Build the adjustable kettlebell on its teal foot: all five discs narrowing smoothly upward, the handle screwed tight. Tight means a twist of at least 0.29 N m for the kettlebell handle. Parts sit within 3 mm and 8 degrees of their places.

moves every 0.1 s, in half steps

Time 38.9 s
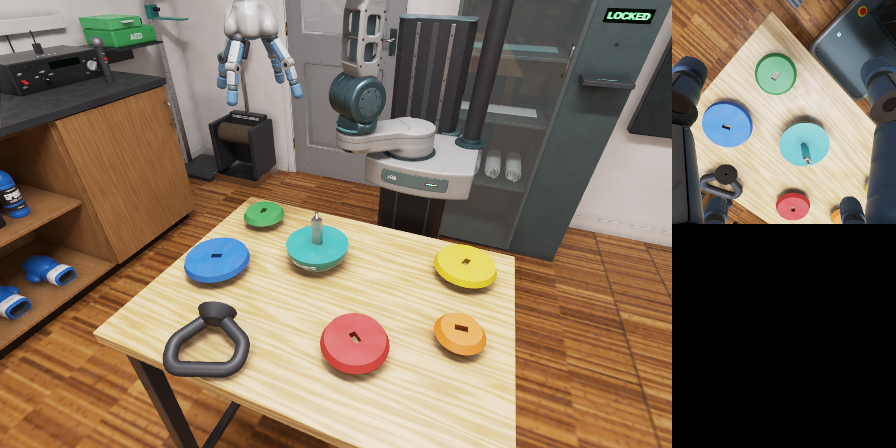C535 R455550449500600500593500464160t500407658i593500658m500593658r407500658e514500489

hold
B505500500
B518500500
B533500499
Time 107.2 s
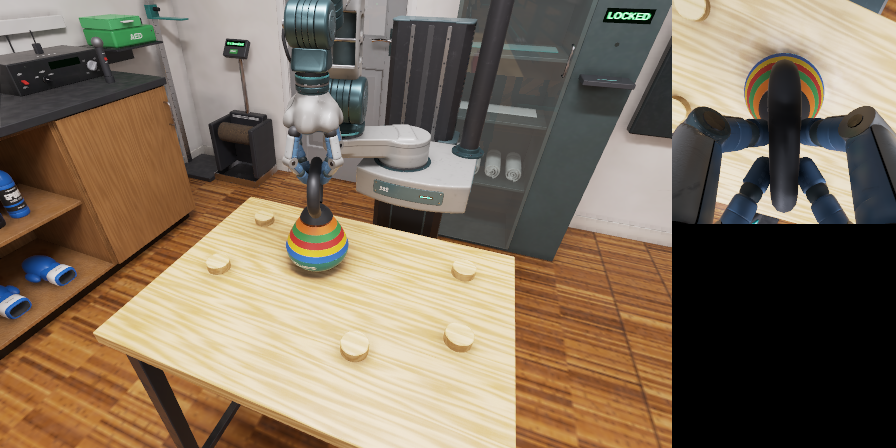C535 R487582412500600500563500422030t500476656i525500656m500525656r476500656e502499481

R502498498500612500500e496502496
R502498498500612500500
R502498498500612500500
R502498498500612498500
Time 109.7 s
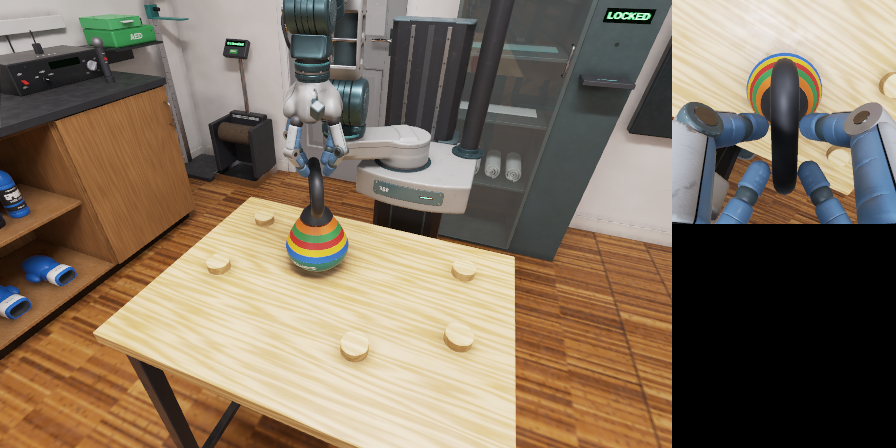C535 R488576412500600500420500560044t500469657i531500657m500532657r469500657e503500482

R524476483t500511500i489500500m500488500r511500500
R545490469r511500500
R556502462t500510500i489500500m500489500r511500500
R555508466t500505498i490500496m500490496r510500496
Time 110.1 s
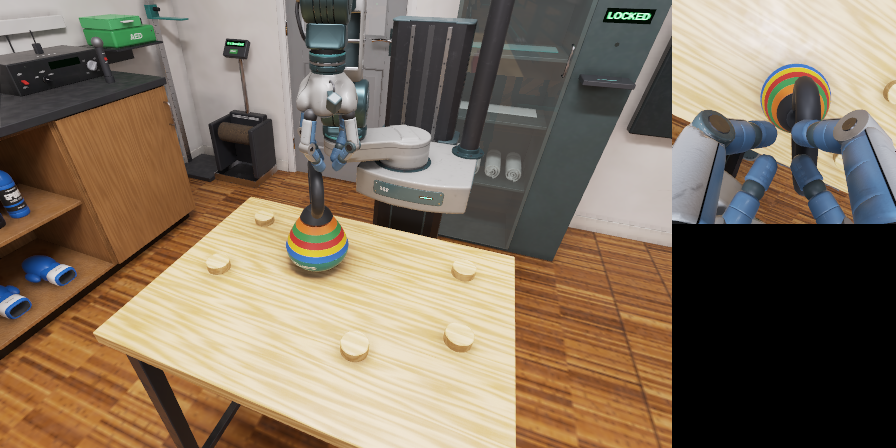C535 R496573407500600500420500560022t500479657i521500657m500521657r479500657e503500478

R534518478t500503500i496500500m500496500r504500500
R513528493t500506497i490500495m500489495r510500495
R498528500t500514493i479500488m500479488r521500488
R494520501t500501500i498500499m500498499r502500499
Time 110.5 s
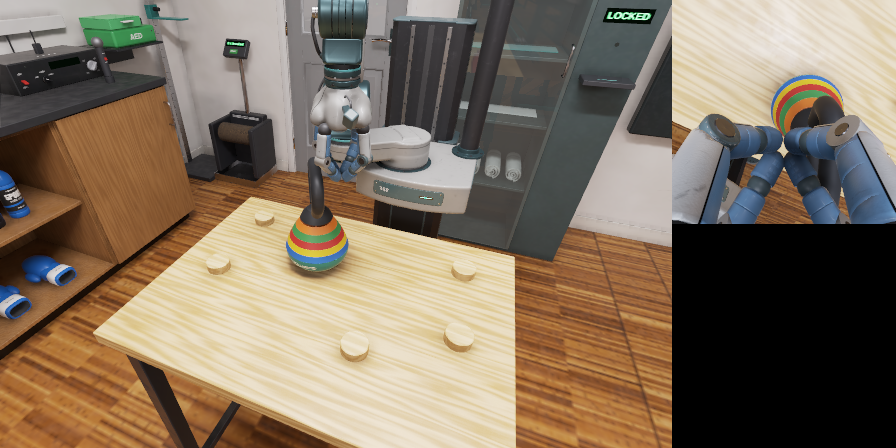C535 R500578404500600500420500560004t500487654i511500654m500511654r489500654e503500475

R494510501t500506497i489500494m500489494r511500494
Rt500494503i506500503m500505503r494500503
R500500500t500497502i503500502m500502502r498500502
Ri503500502m500502501
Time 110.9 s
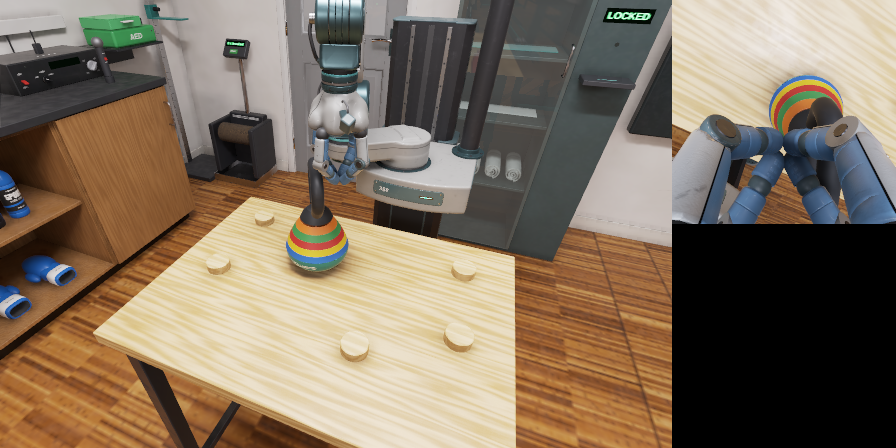C535 R499579404500600500420500560009t500485656i513500655m500513655r487500655e503500475

Rt500502499i497500499m500496498r503500499
Rt500501500i499500500m500498500r501500500
R489500493500492500500t500499501i504500502m500504502r496500502
R470500481500480500500
